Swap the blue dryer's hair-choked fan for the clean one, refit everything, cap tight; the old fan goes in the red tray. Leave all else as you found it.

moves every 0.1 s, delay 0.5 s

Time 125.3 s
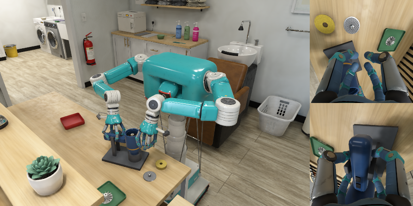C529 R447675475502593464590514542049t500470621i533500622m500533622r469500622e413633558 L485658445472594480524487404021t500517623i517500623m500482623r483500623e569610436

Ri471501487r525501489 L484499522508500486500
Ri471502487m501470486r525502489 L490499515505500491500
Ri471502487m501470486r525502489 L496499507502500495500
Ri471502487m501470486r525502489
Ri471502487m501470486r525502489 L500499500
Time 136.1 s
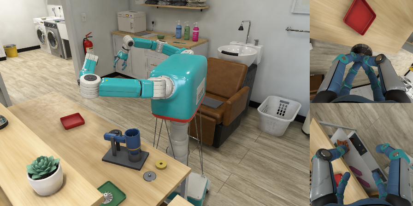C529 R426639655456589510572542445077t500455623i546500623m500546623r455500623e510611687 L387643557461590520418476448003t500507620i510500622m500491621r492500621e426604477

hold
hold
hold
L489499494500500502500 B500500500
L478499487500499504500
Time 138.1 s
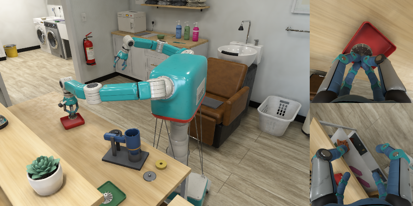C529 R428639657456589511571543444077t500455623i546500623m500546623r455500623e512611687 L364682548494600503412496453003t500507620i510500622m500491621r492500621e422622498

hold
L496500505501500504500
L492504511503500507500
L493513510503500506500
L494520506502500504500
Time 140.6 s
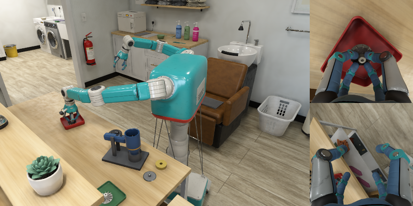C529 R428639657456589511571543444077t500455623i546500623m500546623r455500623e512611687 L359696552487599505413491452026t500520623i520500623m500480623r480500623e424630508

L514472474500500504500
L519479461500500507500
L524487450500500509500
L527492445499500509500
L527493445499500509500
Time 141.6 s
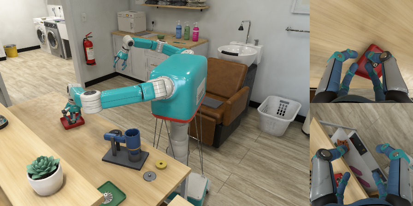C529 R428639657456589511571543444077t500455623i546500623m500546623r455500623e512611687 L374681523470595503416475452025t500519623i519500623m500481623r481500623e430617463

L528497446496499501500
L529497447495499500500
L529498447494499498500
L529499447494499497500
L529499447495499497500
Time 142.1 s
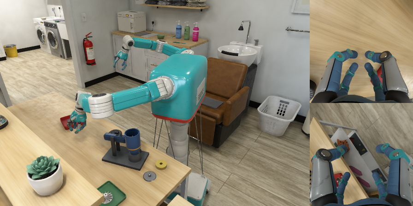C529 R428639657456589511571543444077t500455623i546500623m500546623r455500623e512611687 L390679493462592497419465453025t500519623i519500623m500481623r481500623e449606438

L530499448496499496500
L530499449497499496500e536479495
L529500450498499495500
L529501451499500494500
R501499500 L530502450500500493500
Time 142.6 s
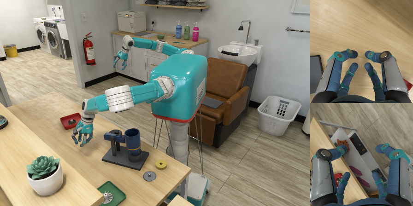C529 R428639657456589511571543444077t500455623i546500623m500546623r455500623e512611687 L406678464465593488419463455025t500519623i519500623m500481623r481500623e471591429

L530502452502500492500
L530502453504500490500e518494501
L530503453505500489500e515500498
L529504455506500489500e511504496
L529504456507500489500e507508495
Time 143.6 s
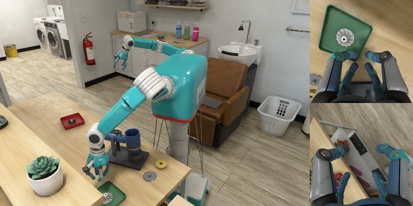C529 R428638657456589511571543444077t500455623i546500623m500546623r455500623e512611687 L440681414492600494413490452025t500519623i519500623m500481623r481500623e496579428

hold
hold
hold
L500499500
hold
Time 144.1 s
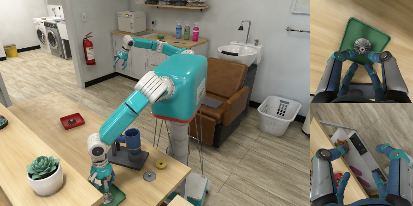C529 R428638657456589511571543444077t500455623i546500623m500546623r455500623e512611687 L447683404500600500412500452025t500519623i519500623m500481623r481500623e497582427

L500499500
L500499500
hold
L500501500
L500508500500500499500
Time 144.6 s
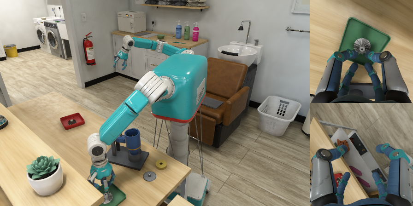C529 R428639657456589511571543444077t500455623i546500623m500546623r455500623e512611687 L447683404500600500412500453025t500519623i519500623m500481623r481500623e497582427

L500516500
L500522500
L500522500
L500518501
L501513500
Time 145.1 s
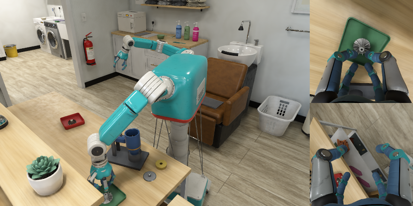C529 R428639657456589511571543444077t500455623i546500623m500546623r455500623e512611687 L446684404500600500412500453025t500519623i519500623m500481623r481500623e496582427

L501509500
L501506500
L500503500
hold
hold
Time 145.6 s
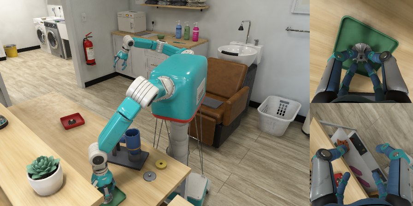C529 R428639657456589511571543444077t500455623i546500623m500546623r455500623e512611687 L446695405501600500412500453025t500519623i519500623m500481623r481500623e488587425

Lt500498500i498500500m500501500r502500500
Lt500494500i494500500m500505500r505500500
hold
Lt500494500i494500500m500505500r505500500
Lt500494500i494500500m500505500r505500500
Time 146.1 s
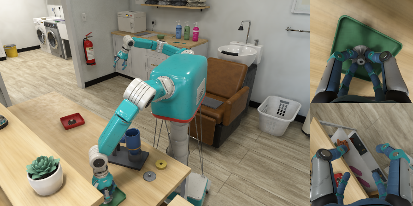C529 R428639657456589511571543444077t500455623i546500623m500546623r455500623e512611687 L446697405501600500412500453025t500519623i519500623m500481623r481500623e486588425

Lt500494500i494500500m500505500r505500500
Lt500497499i496500499m500503499r503500499
Lt500486491i479500486m500521487r521500487
Lt500475480i466500470m500534471r534500471
Lt500470474i461500459m500540461r539500460
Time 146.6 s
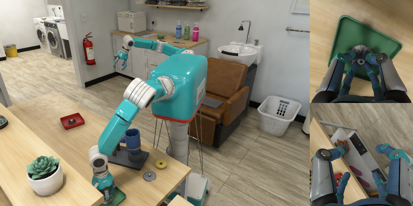C529 R428639657456589511571543444077t500455623i546500623m500546623r455500623e512611687 L446697405501600500412500453014t500513624i514500624m500485623r486500623e486588425

Li462500462m500539463r539500462
L500489500t500472476r538500463
L500475500
L497463505499500502500e525486502
L491456513497501504500
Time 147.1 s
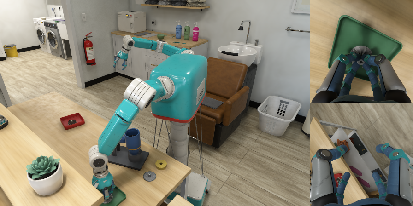C529 R428639657456589511571543444077t500455623i546500623m500546623r455500623e512611687 L446697405501600500412500453008t500509622i510500623m500488622r489500622e486588425

L483456524494502507500
L476459534491503510500
L473463540491503511500
L473466543492503510500e505489507
L474469545494503509500
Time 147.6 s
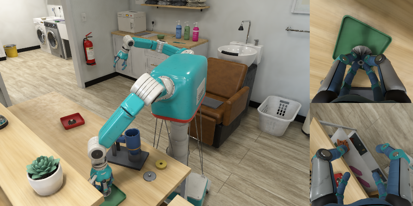C529 R428638657456589511571543444077t500455623i546500623m500546623r455500623e512611687 L444683407498600497412497453008t500509622i510500622m500488622r489500622e496582427

L474472548497504508500
L476476551500504506500
L477478552501503505500
L479481553503503504500
L480483554504504503500
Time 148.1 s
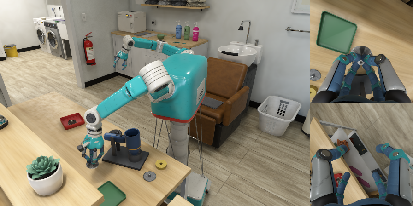C529 R428639657456589511571543444077t500455623i546500623m500546623r455500623e512611687 L430665426481597483412475460008t500509622i510500622m500488622r489500622e500574431

L482484556505504503500
L484485556505504503500
L487487557505504502500
L491489557506504502500
L495490558506504501500
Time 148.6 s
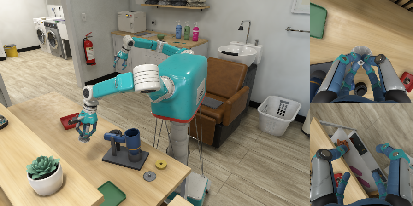C529 R428639657456589511571543444077t500455623i546500623m500546623r455500623e512611687 L415652458469594486412466466008t500509622i510500622m500488622r489500622e489577430

L499491558506503501500
L502493558506503500500e452529522
L506495558506504499500
L510496558506504500500
L513498557506503499500
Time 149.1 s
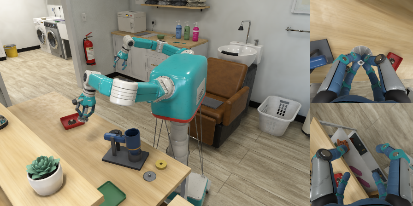C529 R428639657456589511571543444077t500455623i546500623m500546623r455500623e512611687 L407645490465594498411466470008t500509622i510500622m500488622r489500622e466592431

L513498556505503499500
L513498555505504499500t500473478i462499463m499539463r538499464
L511497545505503499500
L508498531504502499500
L505498517
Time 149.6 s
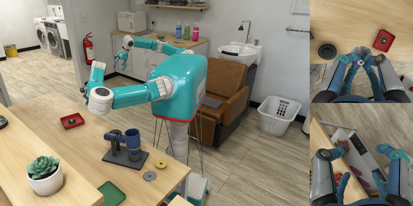C529 R428639657456589511571543444077t500455623i546500623m500546623r455500623e512611687 L410643523466593510409470472008t500509622i510500622m500488622r489500622e440606447

hold
hold
L501499499
hold
Li462499462r538499463
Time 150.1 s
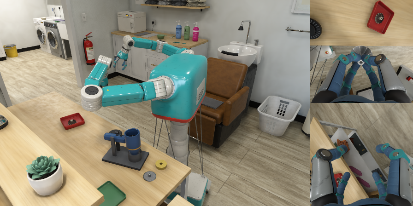C529 R428639657456589511571543444077t500455623i546500623m500546623r455500623e512611687 L414643544468593518407473474008t500509622i510500623m500488622r489500622e430611464

Li462499462m499539462r538499463
L502498499i462499462m499539462r538499463
Li462499463r538499464
Li462499463r538499464
Li462499463r538499464
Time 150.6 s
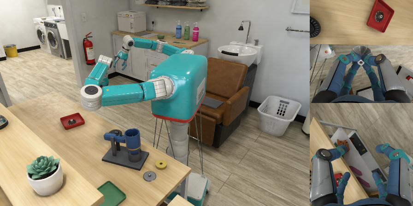C529 R428639657456589511571543444077t500455623i546500623m500546623r455500623e512611687 L414643545468593518407473474008t500509622i510500622m500488622r489500622e429611465

Li462499463m499539462r538499463
Li462499463m499539462r538499463
Li462499463m499539462r538499463 B500500505
Li462499463m499539462r538499463 B499500512
Li462499463m499539462r538499463 B499500522
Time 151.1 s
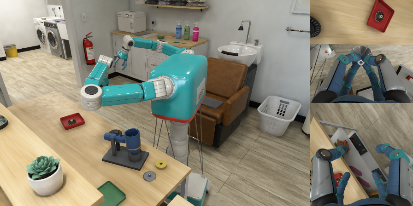C529 R428639657456589511571543444077t500455623i546500623m500546623r455500623e512611687 L414643545468593518407473474008t500509622i510500623m500488622r489500622e429611465

L502498498i462499463m499539462r538499463 B498500530
R500498498 Li462499463m499539462r538499463 B498501537
Li462499463m499539462r538499463 B498503542
Li462498463m499539462r538498463 B497504549
Li462498463m499539462r538498463 B497505555
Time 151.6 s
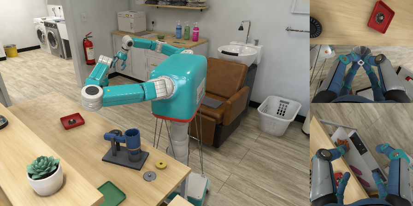C529 R425639654455589510573543446077t500455623i546500623m500546623r455500623e508611686 L415643541467593517408473471008t500509622i510500623m500488622r489500622e432611462

L501499499i462498463m499539462r538498464 B497507561
R499499499 Li462498463m499539462r538498463 B497509566
L500499499i462498463m499539462r538498463 B496511572
Li462498463m499539462r538498463 B496513576
Li462498463m499539462r538498463 B497516583
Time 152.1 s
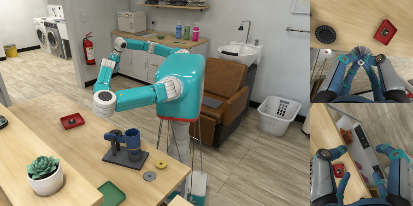C529 R414638637454589503580543458077t500455623i546500623m500546623r455500623e493611682 L421643524465593512413473458008t500509622i510500623m500488622r489500622e446611450

R500499499500499500500 L500499499i462498463m499539462r538498463 B498518586
L499500499500499500500i462498463m499539462r538498463 B498521584
Li462498463m499539462r538498463 B497523582
Li462498463m499539462r538498463 B497526580
R500499500 Li462498463m499539462r538498463 B496529581
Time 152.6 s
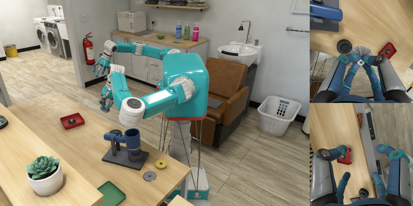C529 R399638601455589490589543482077t500455623i546500623m500546623r455500623e460611665 L437643494463593502428473436008t500509622i510500623m500488622r489500622e485611429

L500499498i462498462m499539461r538498463 B496532579
Li462498462m499539461r538498463 B496535576
Li462498462m499539461r538498463 B497538570
Li462498463m499539462r538498463 B497541560
Li462498463m499539462r538498463 B496544554
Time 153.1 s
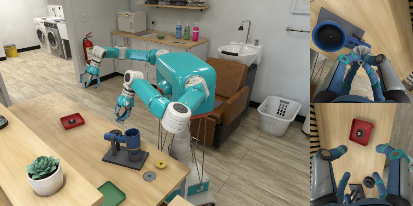C529 R393638557461589477590543511077t500455623i546500623m500546623r455500623e431611637 L462643467464593490452473416008t500509622i510500623m500488622r489500622e528611421

Li462498462m499539461r538498463 B495546550
Li462498462m499539461r538498463 B495548552
Li462498463m499539461r538498463 B495550552
Li462498463m499539461r538498463 B496552539
R499499502500501500500 L498499501500501500500i462498463m499539461r538498463 B496554526
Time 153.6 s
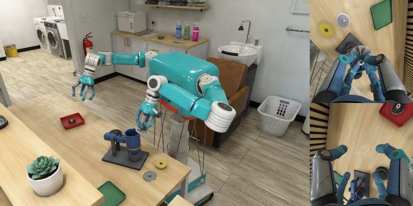C529 R397638520468589467584543534077t500455623i546500623m500546623r455500623e415611610 L487643451468593481476473407008t500509622i510500623m500488622r489500622e561611423

Li462498463m499539461r538498463 B495556516
Li462498463m499539461r538498463 B495558510
Li462498463m499539461r538498463 B494557516
Li462498463m499539461r538498463
Li462498463m499539461r538498463
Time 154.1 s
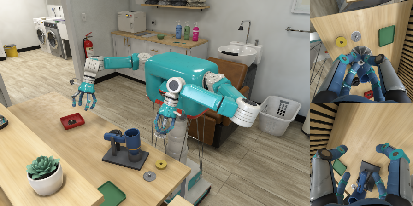C529 R407639492475589462576542550077t500455623i546500623m500546623r455500623e405611581 L509643443472593475495473404008t500509622i510500623m500488622r489500622e589611432

Lt499473479i462498463m499539461r538498463
Lt499473479i462498463m499539461r538498463
Li462498463m499539461r538498463
R500499501 Li462498463m499539461r538498463
Lt499473478i462498463m499539461r538498463
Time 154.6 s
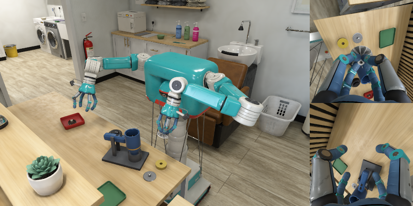C529 R408638491476589461575543551077t500455623i546500623m500546623r455500623e405611581 L511643444473593475496473404008t500509622i510500623m500488622r489500622e590611433

Lt499473478i462498463m499539461r538498463
Lt499473478i462498463m499539461r538498463
Li462498463m499539461r538498463
L500498502i462498463m499539461r538498463 B500500500
L490499507500500502500i462498463m499539461r538498463
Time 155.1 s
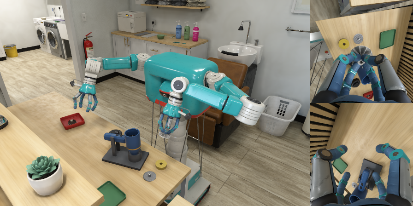C529 R409639491476589461575543551077t500455623i546500623m500546623r455500623e405611579 L512643444473593475497473404008t500509622i510500623m500488622r489500622e592611434

L476501514500500504500i462498463m499539461r538498463
L462503523501501505500t499473479i462498463m499539461r538498463
L452503528503501503500t499473479i462498463m499539461r538498463
R499499501 L448505530505501496500t499473479i462498463m499539461r538498463
L449506529507500487500i462498463m499539461r538498463
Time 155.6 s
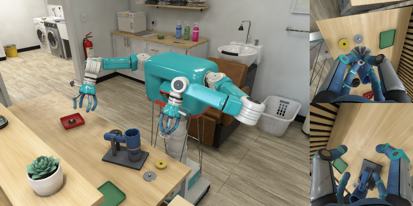C529 R409639490476589461574543552077t500455623i546500623m500546623r455500623e405611579 L510643445472593474498473404008t500509622i510500623m500488622r489500622e591611434

L454505527509500481500t499473479i463498463m499539461r538498463e430489524
L461505524509500479500t499473479i463498463m499539461r538498463e440477528
Re500501499 L470504517507500483500t499473479i463498463m499539461r538498463e454477527
L479502511505499488500t499473479i463498463m499539461r538498463e466488523
L490500506503499493500t499473479i463498463m499539461r538498463e483497513
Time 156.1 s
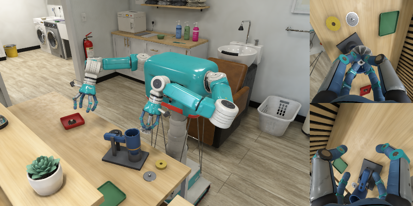C529 R409639490476589461574543552077t500455623i546500623m500546623r455500623e405611579 L487646457473594480496479402008t500509622i510500623m500488622r489500622e568615435

L498499503501500498500t499473479i463498464m499539461r538498463
Lt499473479i463498464m499539461r538498463
R501498501 Lt499473479i463498464m499539461r538498463
Li463498463m499539460r538498462
Li463498463m499539460r538498462
